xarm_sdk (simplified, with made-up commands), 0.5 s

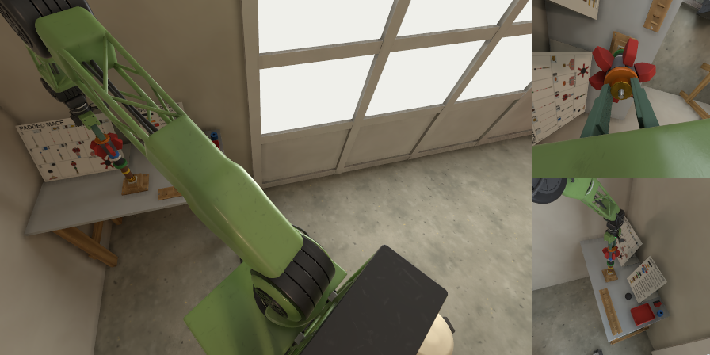R 1011 107 344, 0 0 -100, -100 -2 0, 30. Base. Camera -7 143 1066, 43 -42 -80, -70 -71 0
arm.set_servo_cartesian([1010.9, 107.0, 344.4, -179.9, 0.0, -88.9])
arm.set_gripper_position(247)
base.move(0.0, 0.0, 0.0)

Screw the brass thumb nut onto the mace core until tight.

arm.set_servo_cartesian([1010.7, 107.0, 344.4, -179.9, 0.0, -135.6])
arm.set_gripper_position(184)
base.move(-0.1, 0.0, 0.0)
